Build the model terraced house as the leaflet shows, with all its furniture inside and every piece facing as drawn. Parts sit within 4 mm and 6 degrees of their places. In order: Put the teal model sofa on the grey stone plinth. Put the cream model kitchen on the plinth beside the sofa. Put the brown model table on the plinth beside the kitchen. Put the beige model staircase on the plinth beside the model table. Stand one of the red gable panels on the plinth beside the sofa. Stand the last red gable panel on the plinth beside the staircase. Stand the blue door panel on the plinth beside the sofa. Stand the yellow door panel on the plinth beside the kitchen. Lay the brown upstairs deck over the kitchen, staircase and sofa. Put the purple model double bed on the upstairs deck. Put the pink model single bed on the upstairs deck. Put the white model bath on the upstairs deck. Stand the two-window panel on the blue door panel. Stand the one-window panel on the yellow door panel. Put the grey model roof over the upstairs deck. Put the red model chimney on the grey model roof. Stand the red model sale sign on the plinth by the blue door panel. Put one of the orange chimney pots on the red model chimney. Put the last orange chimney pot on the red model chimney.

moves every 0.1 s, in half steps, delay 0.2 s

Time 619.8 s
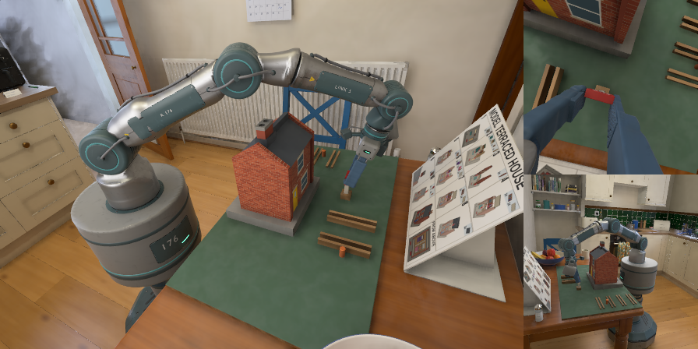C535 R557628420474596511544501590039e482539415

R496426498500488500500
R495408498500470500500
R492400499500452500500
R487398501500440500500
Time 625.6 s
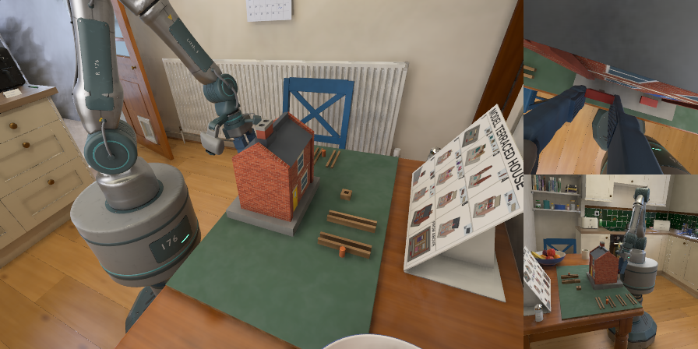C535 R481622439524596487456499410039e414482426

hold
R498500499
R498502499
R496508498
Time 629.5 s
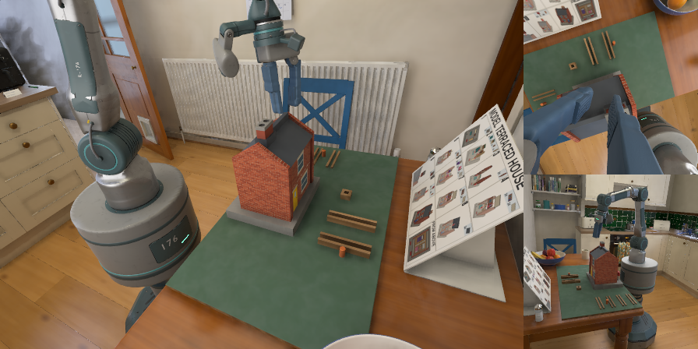C535 R509563396506599487408500460030e412481414

R568530392506548501500
R563552399506548501500
R555574411505548498500
R546594426505548498500
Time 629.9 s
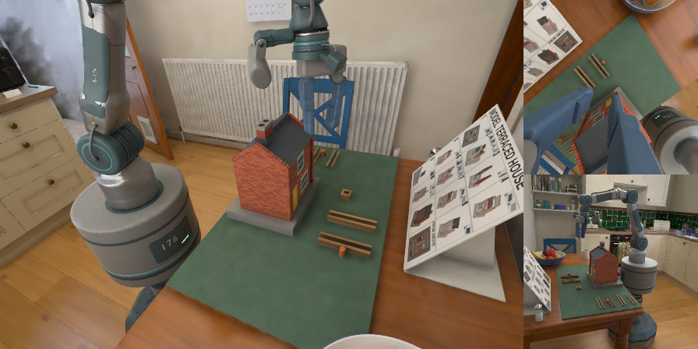C535 R524569374500600492400499494030e433489404

R534610443506548496500
R524622460506546496500
R515628476504544495500
R508628486503534497500
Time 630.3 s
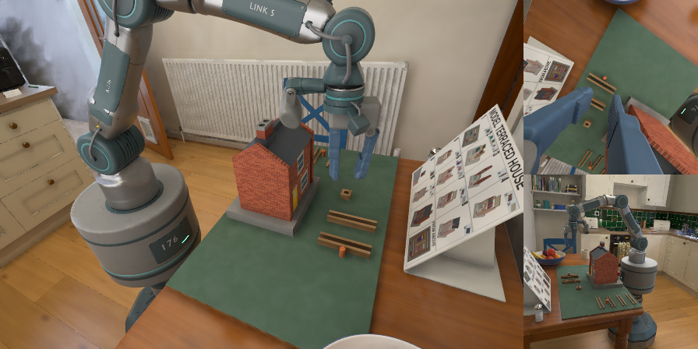C535 R532591362499600497404500528030e447499395

R501622494502520496500
R497610497501508498500
R496592498
R498576499
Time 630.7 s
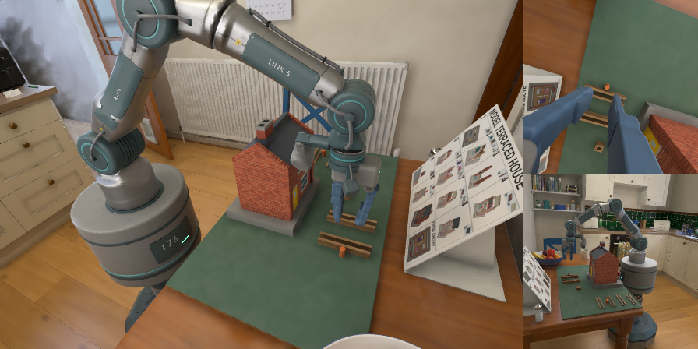C535 R533617361499600499410500544030e455507391

R497560501
R497542501
R498526499
R498514499
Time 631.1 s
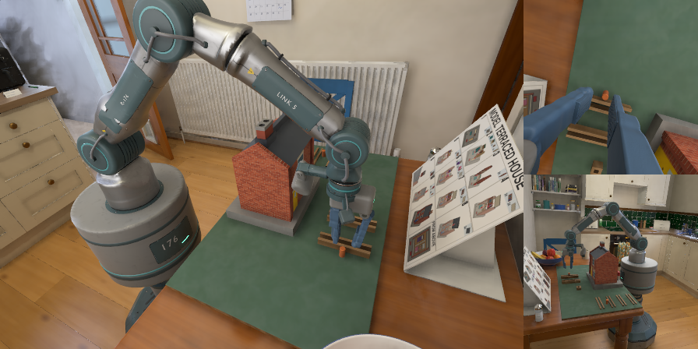C535 R534630361499600499410500544030e460512389

R497508501
R497504501
hold
hold
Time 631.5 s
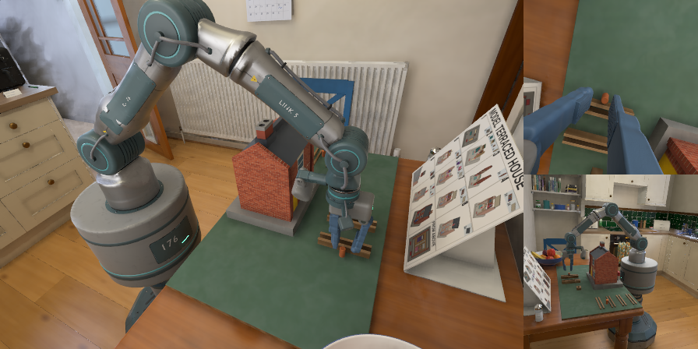C535 R534633361500600499410500544030e461513389

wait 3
R498490499500502500494
R498486499
R498490499
R497502501
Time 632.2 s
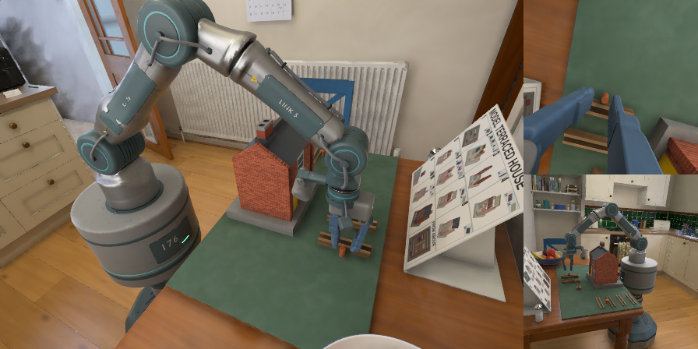C535 R534632361500600499411500545024e461513389

R497506501
R498504499
R498500499
hold
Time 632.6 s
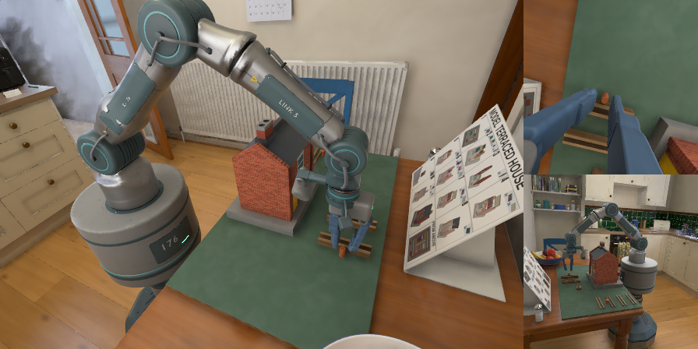C535 R534633361500600499411500545024e461513389

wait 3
R497502501
R498506499
R500516500500498500500
R500524500
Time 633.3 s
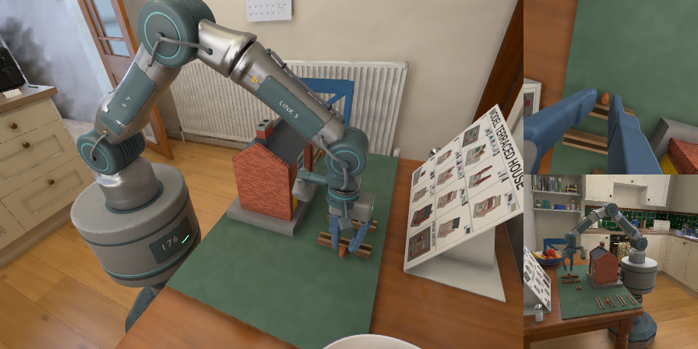C535 R534634361500600499411500545024e461514389

R500528500
R498528499
R498520499
R498512499
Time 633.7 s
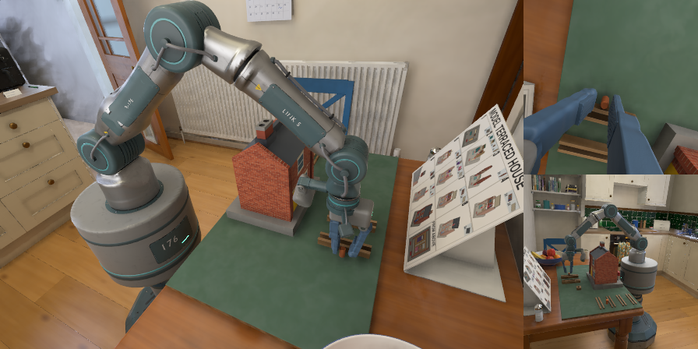C535 R534639361499600499410500544024e464517388

hold
hold
R497496501501500498483
hold
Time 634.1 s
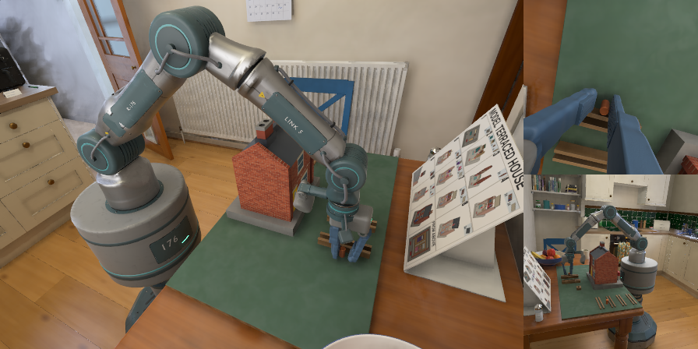C535 R534642361499600499410500544024e465518388

R498498499500500500500
R498498499
hold
hold
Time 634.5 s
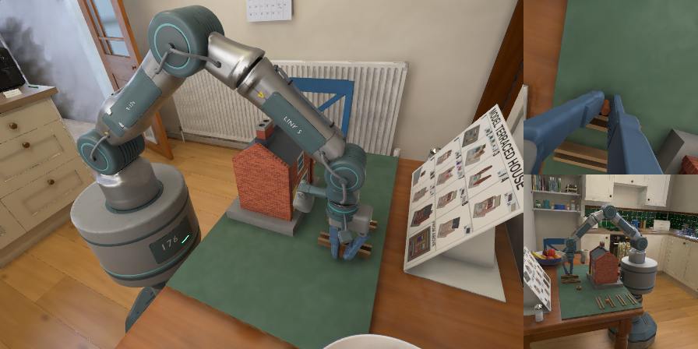C535 R534642361500600499410500544012e464518388

R497488501
R497474501
R497450501
R497428501
R496408500
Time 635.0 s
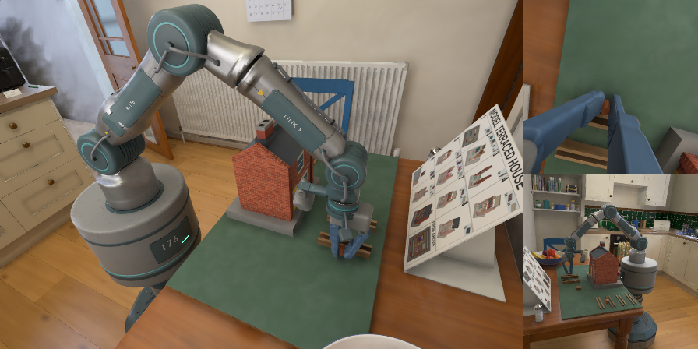C535 R534639361500600499410500544012e463515389

R495398502
R491392505501500503500
R490392509
R486392511501500503500
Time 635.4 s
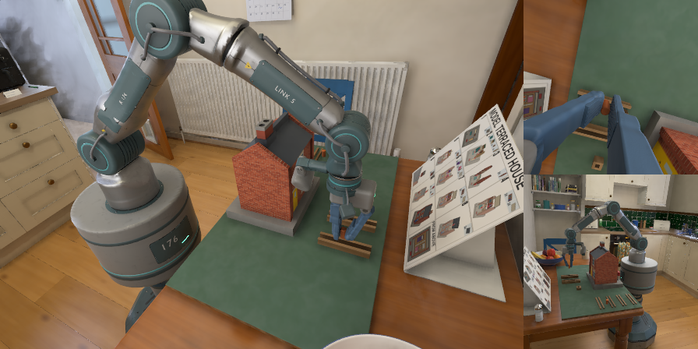C535 R534619361500600499410500544012e455507392

R483394514
R478396521501500503500
R473398525
R466400531501500503500
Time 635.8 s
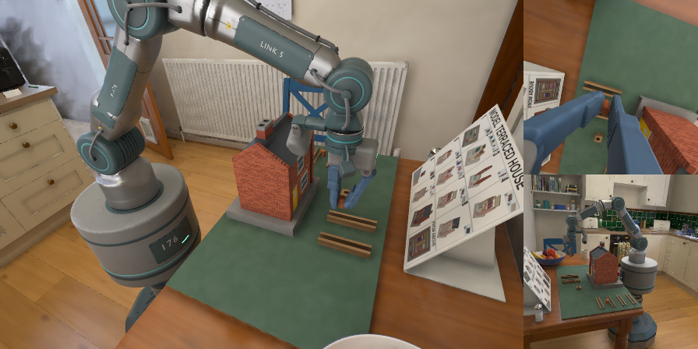C535 R531597364499600499410499544012e446499396

R460406537
R452416544
R445426554503500503500
R437440562
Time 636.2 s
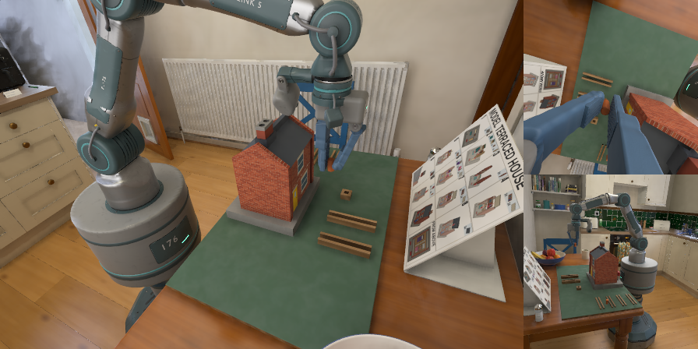C535 R524577371498600500410498544012e435491401

R431456568
R426472572
R425484574503502503500
R430494569
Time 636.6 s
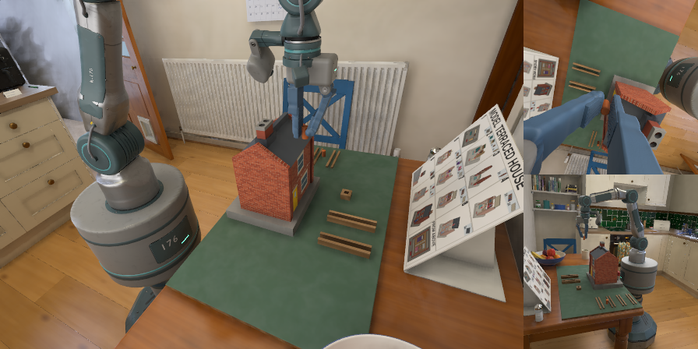C535 R510566384497600500410497544012e420484409

R436498561
R447500551
R457500542
R470504528
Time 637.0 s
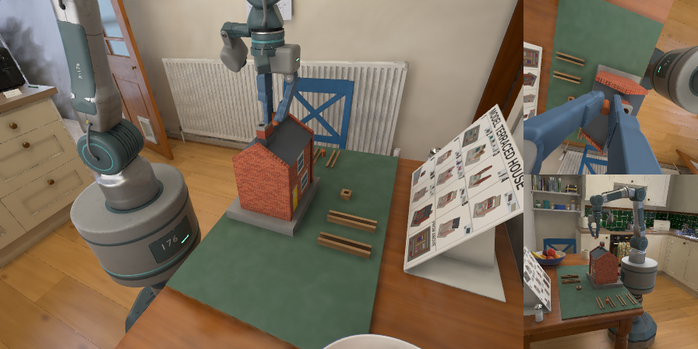C535 R496565397496600501411496545012e406480413

R482506516
R490508507
R495506502
hold
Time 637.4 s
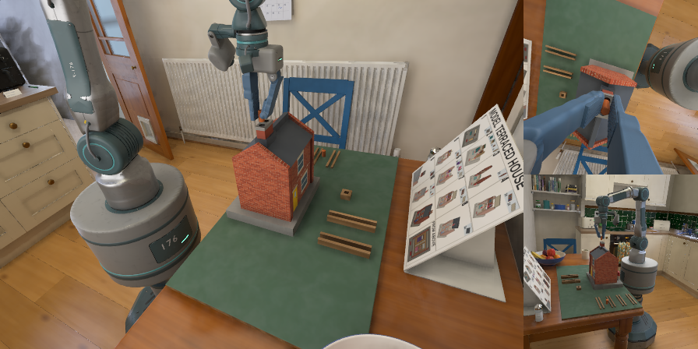C535 R491566403495600501411495545012e403480414

hold
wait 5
R499500502
R499504502
R498506499
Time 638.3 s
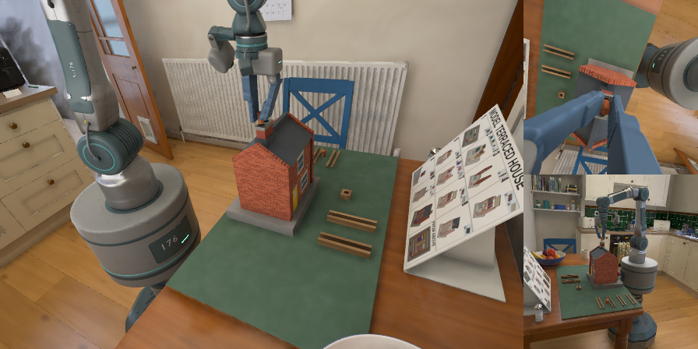C535 R491567403495600501411495545012e403480414

R498506499
R497506501
R497508501
R498508499
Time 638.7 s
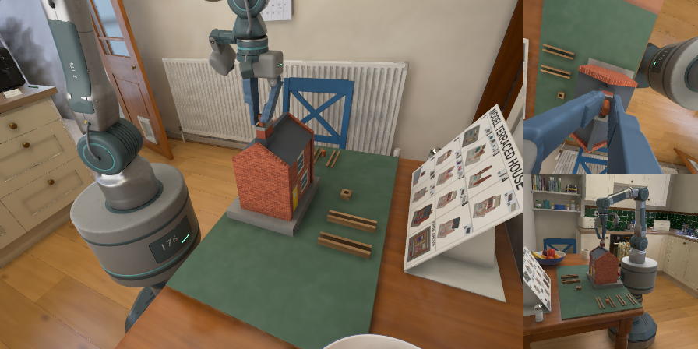C535 R491569403495600501411495545012e403480414

R496508498
hold
R497500501
hold
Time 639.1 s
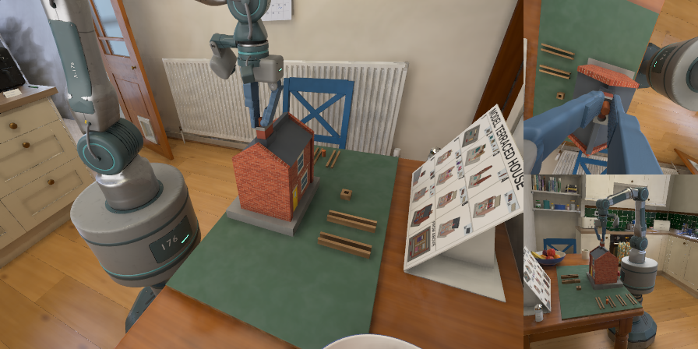C535 R491570403495600502411495545012e404480414

hold
hold
R497500501500500500514
R497500501500500500509
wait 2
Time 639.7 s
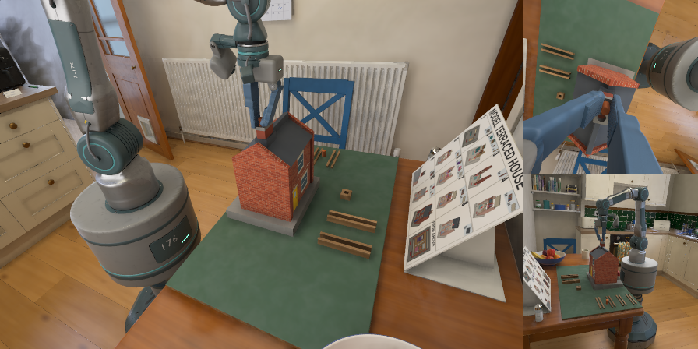C535 R491570403495600501411495545025e404480414

R497494501
R496482500
R497462501
R498442504
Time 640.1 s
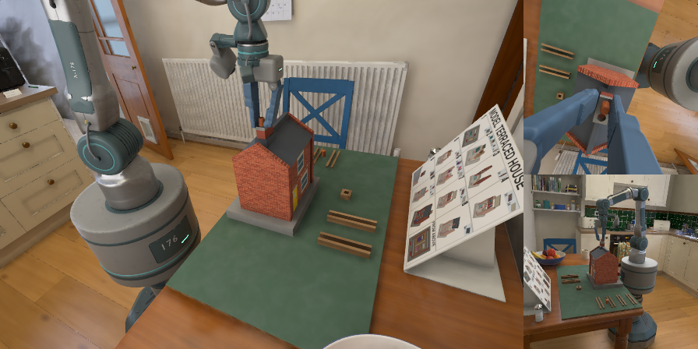C535 R491569403495600501411495545021e403480414

R514444524
R537464556
R557486582
R564496592
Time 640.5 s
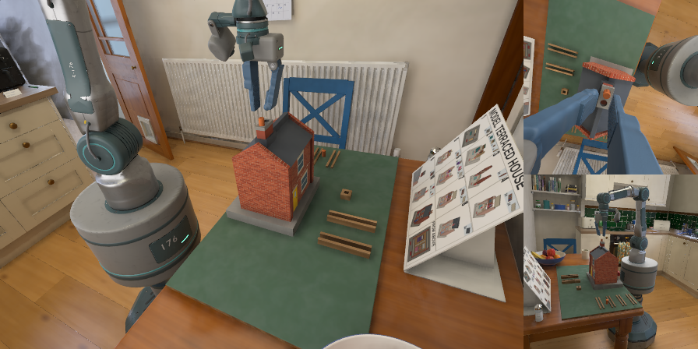C535 R495559408495600501411495545021e405480415

R564500592499500497500
R562500591
R562498591
R562498591
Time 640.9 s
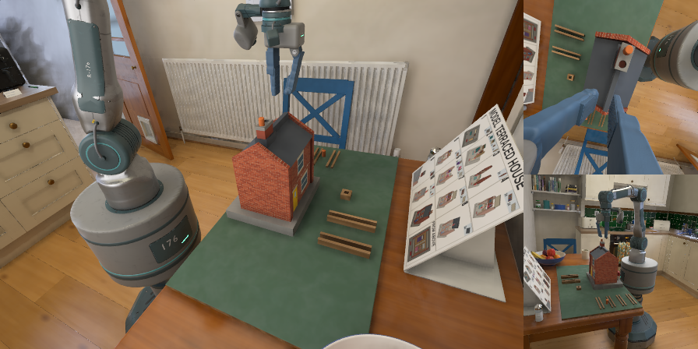C535 R509559428496600500411496545021e418483419

R564500592502500496500
R563500589
R563506589
R561516589
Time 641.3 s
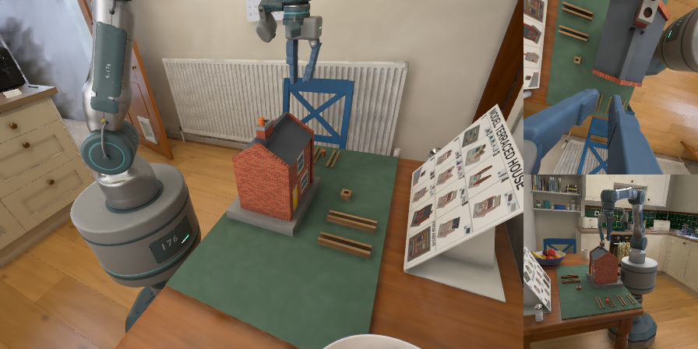C535 R522559447497600499411497545021e432489426

R558534585
R554552576502498496500
R547568567
R540580557
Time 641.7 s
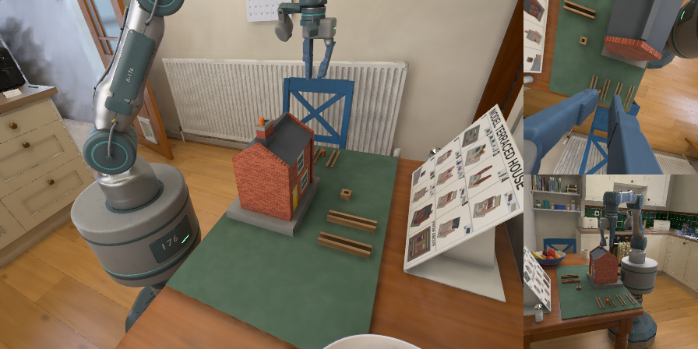C535 R535566465497600499410498544021e447499435

R534592548501500498500
R527600538
R520602529500500496500
R514604522
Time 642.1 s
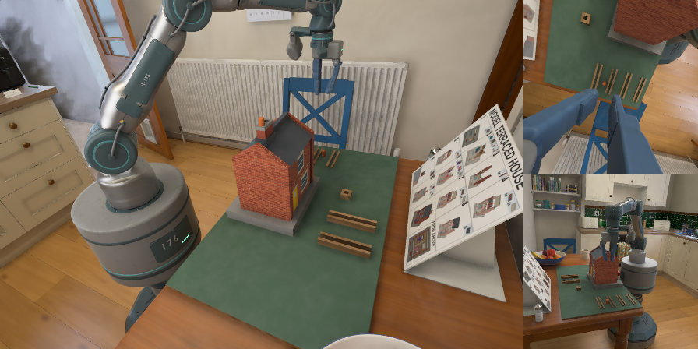C535 R543585476497600499410498544021e456508442

R510606517500500496508
R508608512
R506602507
R503594503
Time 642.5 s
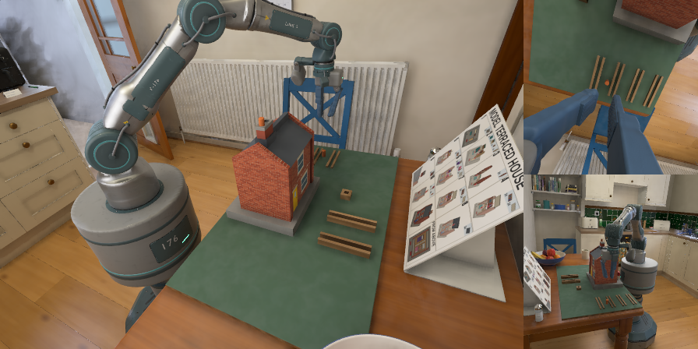C535 R546608480499600498410500544029e462516446

R501580503
R499566502
R497550501
R496536498
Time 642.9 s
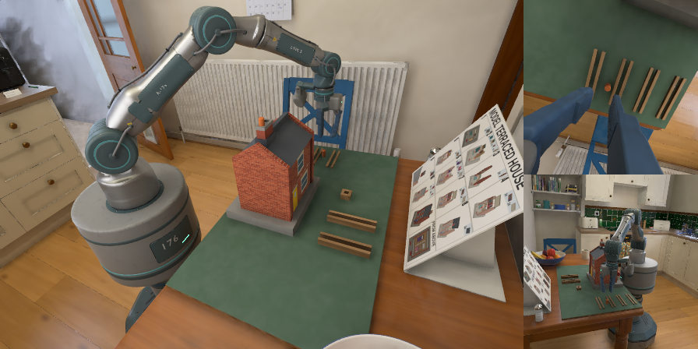C535 R547627481499600498410500544029e467522448

R498522499
R498512499
R497504501
hold
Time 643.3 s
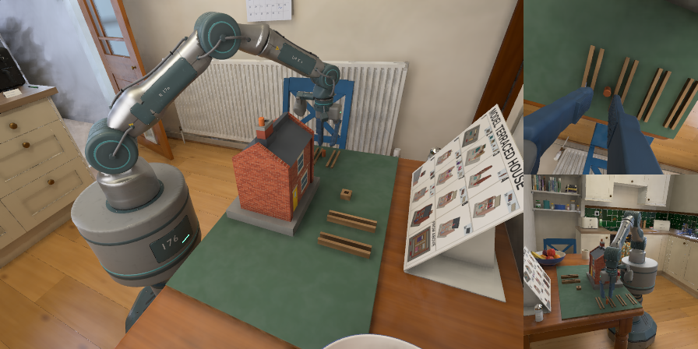C535 R547633481500600499410500544029e468525449

R498498499
hold
hold
hold
R497500501
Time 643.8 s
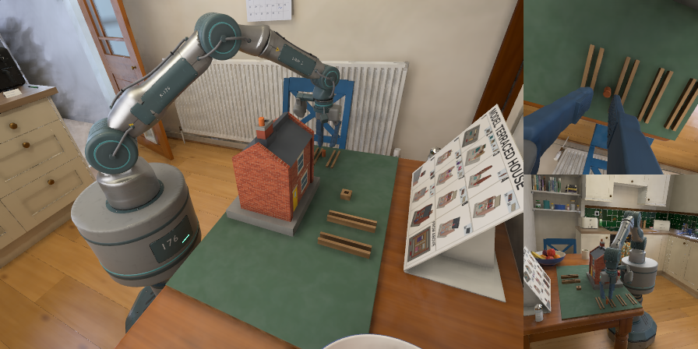C535 R547633481500600499410500544029e468525449

R498506499
R498516499
R498524499
R498526499
R499524497
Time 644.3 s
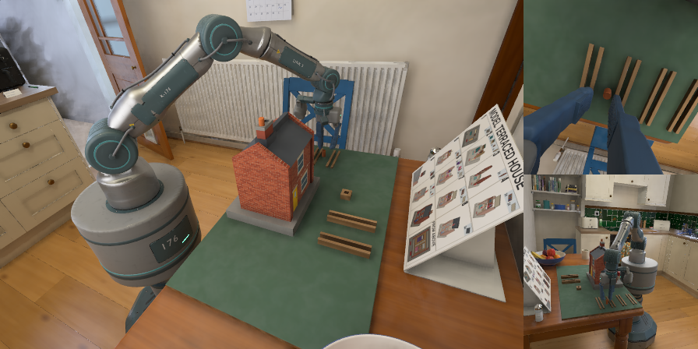C535 R547637481500600499410500544029e469527450

R499518497
R501512498
hold
R498498499
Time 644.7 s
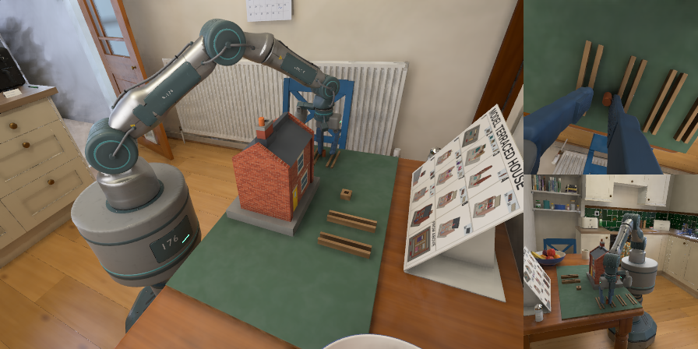C535 R547642481500600499410500544029e471529450

R496496500501500498478
hold
R498496499
hold
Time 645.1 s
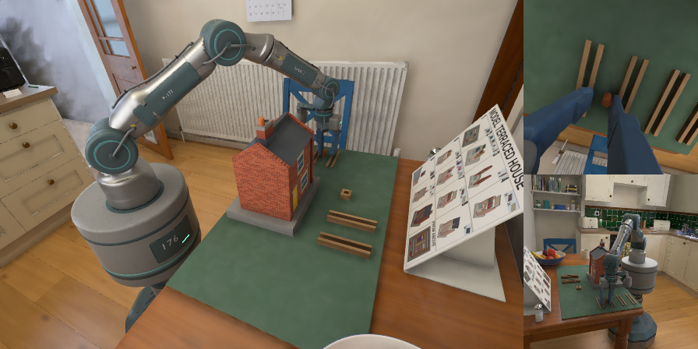C535 R547642481500600499410501544025e471529450

hold
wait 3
R498486499
R498472499
R496448500
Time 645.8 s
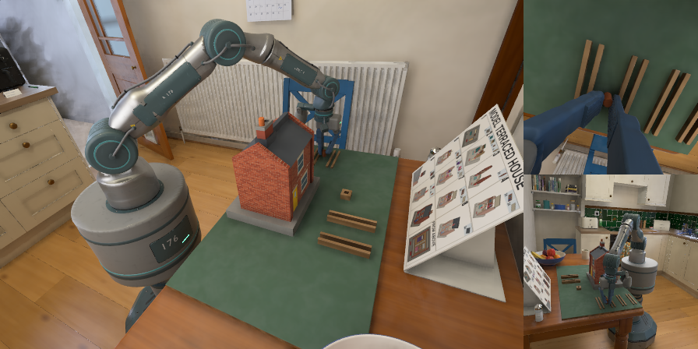C535 R547642481500600499410501544013e470529450

R496428500
R495406498
R494394495499500502500
R491388491
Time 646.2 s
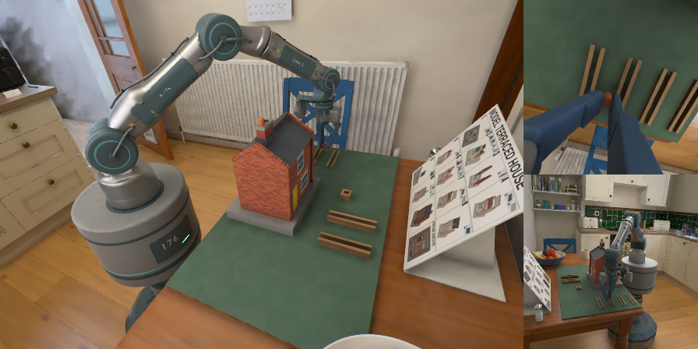C535 R547627480501600499410501544013e466522448

R490390489
R487390485501500503500
R484390482
R477392477
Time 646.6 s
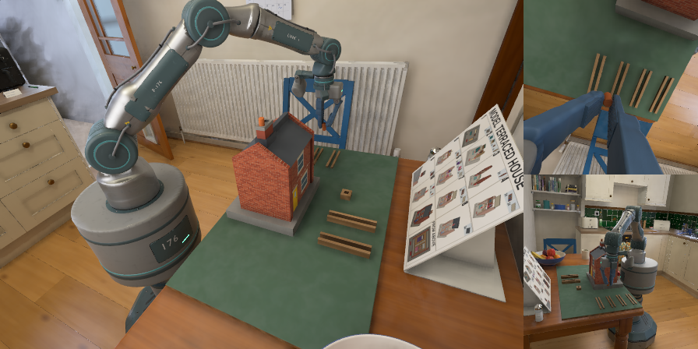C535 R546607479500600499410500544013e460513445

R474396471499500502500
R468400464
R463406455501500503500
R455416445
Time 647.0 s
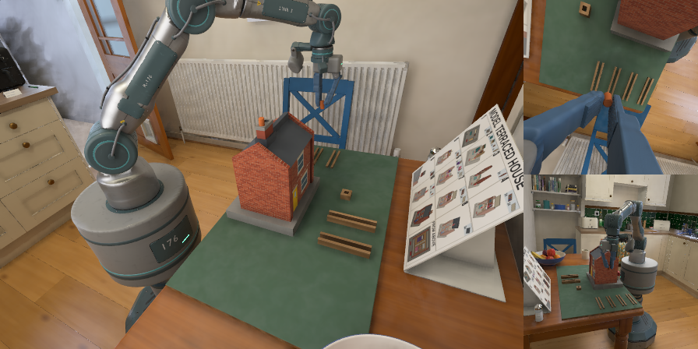C535 R541585473499600500410499544013e453504440

R450428436
R443444426498500504500
R437460420
R433476415
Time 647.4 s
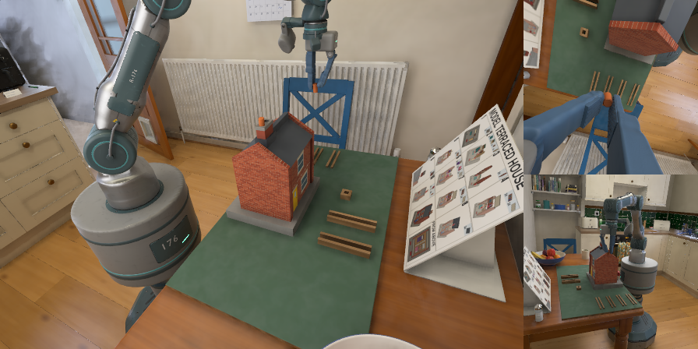C535 R532569461498600501410498544013e441494432

R431488414499500502500
R432496413501500503500
R432498413
R432498413
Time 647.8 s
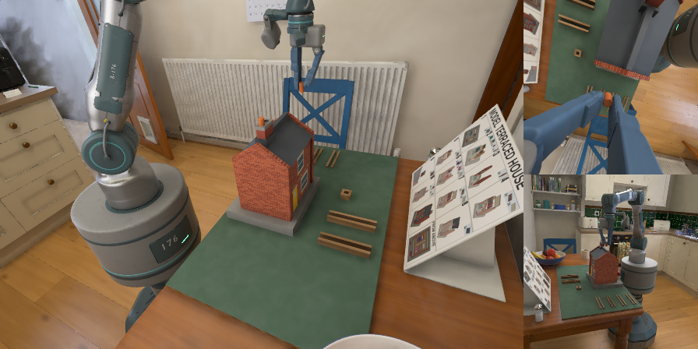C535 R519565443497600501410497544013e427486423

R433498415
R438498422498500504500
R443498431
R454498442
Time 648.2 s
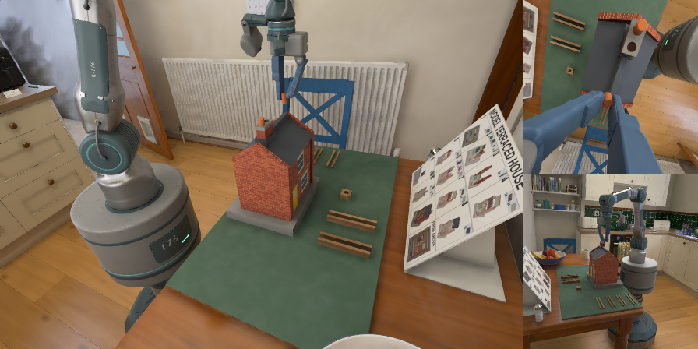C535 R505565425496600502410496544013e414482417

R462498452
R473502468
R483506479
R492508492
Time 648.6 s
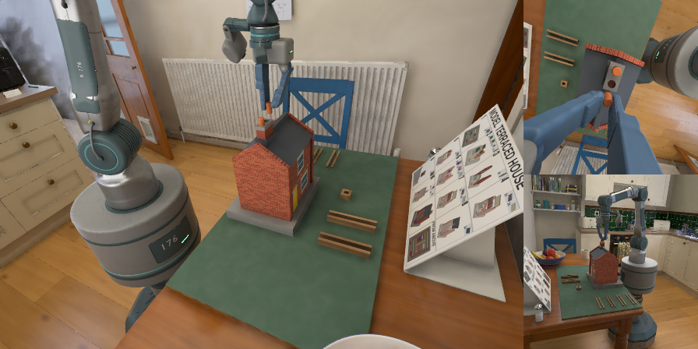C535 R496565413495600502410495544013e407480415

R497506497
hold
hold
hold
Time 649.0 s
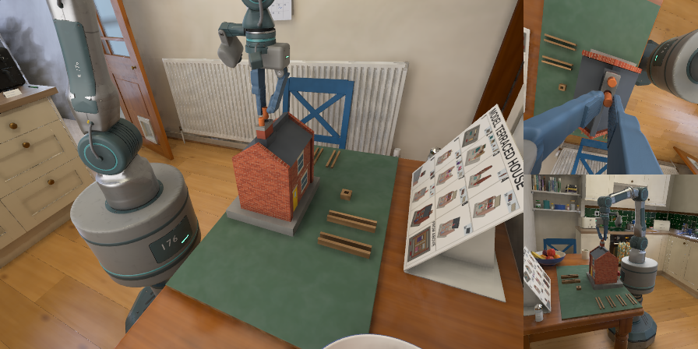C535 R495567411494600501410495544013e407480415

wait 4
R497500501502500501500
R497502501
R496504498502500501500
R496506498
R496508498
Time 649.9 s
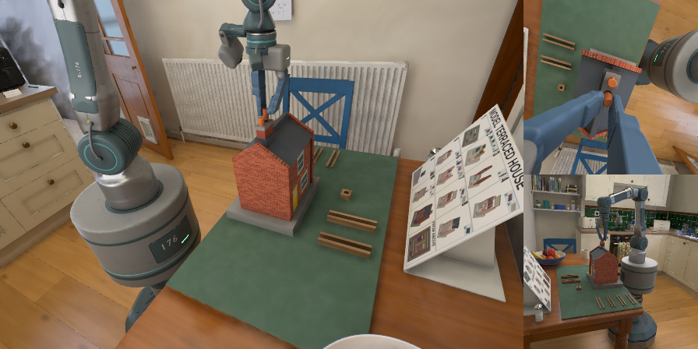C535 R495567412494600502410494544013e407480415

R497508501
R497508501
R497506501
R498502499
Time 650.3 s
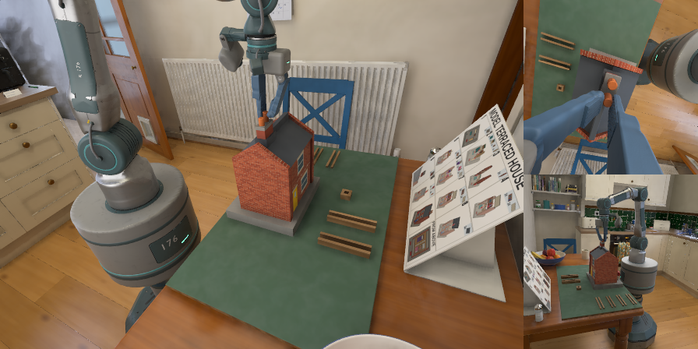C535 R495570411494600502410493544013e408481415

hold
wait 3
R496498500500500500515
R496498500500500500509
hold
